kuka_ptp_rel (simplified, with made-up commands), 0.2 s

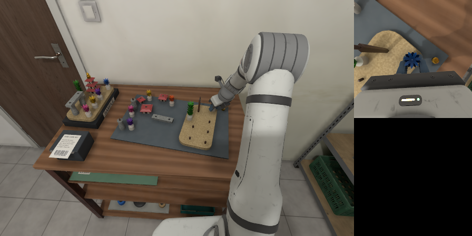R joints 13 35 101 33 29 -67, 674 -80 46, 37 19 -91, 45 -89 0, 26. Torso joints 437. Camera 5 146 651, 71 -3 -71, -5 -100 0

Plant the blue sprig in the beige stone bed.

PTP_REL {A1 0.01, A2 0.04, A3 -0.04, A4 0.03, A5 0.06, A6 -0.01}
GRIP(39.4)
